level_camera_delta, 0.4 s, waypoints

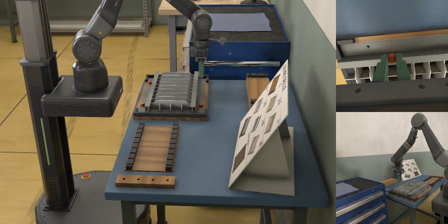R 119 757 1840, 0 100 0, -10 0 -100, 14. Base. Camera 853, -1 45 89, 100 3 0

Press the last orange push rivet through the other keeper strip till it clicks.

R509534560500500500486 B500500500
